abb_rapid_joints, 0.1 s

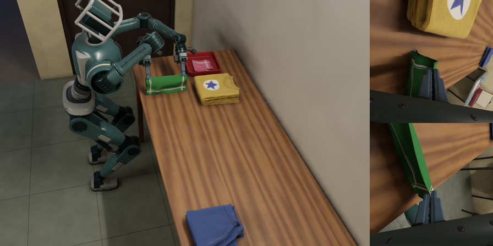R joints 123 -8 -115 105 -54 101 98, 294 -59 106, -3 -71 -71, -5 -71 71, 2. L joints 90 23 -89 83 -63 54 49, 504 -65 103, -3 -70 -72, -3 -71 70, 2. Torso joints 255. Base. Camera 34 -1677 1384, 21 67 -71, 97 -25 5
T_ROB_R: MoveAbsJ [123.1,-7.8,-115.2,104.9,-54.3,101.3,98.2], vmax, fine, tool0;
T_ROB_R: g_MoveTo 1.9;
T_ROB_L: MoveAbsJ [89.6,22.9,-89.1,83.1,-63.3,54.3,49.1], vmax, fine, tool0;
T_ROB_L: g_MoveTo 2.0;
Set_torso [255.4];
Set_base [0.0,0.0,0.0];

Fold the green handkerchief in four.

T_ROB_R: MoveAbsJ [121.5,-10.6,-115.9,102.5,-54.5,101.2,98.6], vmax, fine, tool0;
T_ROB_R: g_MoveTo 0.0;
T_ROB_L: MoveAbsJ [88.4,24.6,-89.3,84.2,-63.6,53.9,47.9], vmax, fine, tool0;
T_ROB_L: g_MoveTo 0.0;
